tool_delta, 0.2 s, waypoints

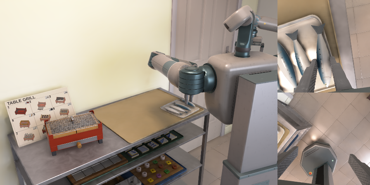R 663 505 1599, 0 100 0, 93 0 -36, 128. L 347 832 1735, 0 100 0, 83 0 55, 32. Base. Camera 873, 0 40 92, 100 1 0

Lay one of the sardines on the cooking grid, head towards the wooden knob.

R500500500500500500500 L510460462500500500499 B500500500
